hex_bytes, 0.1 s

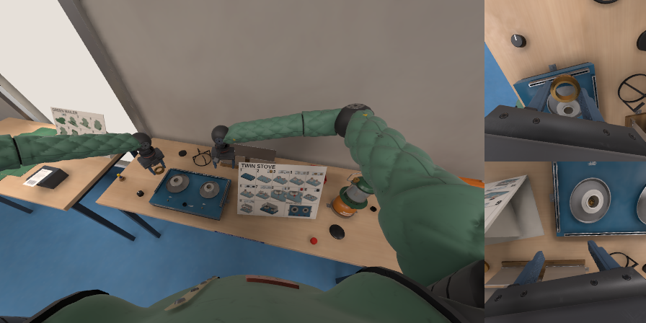R -94 675 552, -1 100 -3, -100 -1 1, 84. L -465 714 559, 1 100 1, 64 -2 76, 52. Base. Head -4 49. Camera 859, 0 76 65, 100 0 0

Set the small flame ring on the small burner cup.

76A6CC79080F81A7783C96D188C7DE8008008009C9800800800800800
